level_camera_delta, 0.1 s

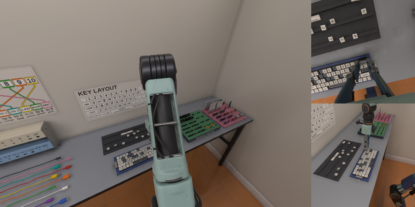R -10 665 533, 0 100 0, 90 0 43, 25. Camera 716, 0 56 83, 100 0 0

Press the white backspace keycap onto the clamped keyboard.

R501507500500500500494
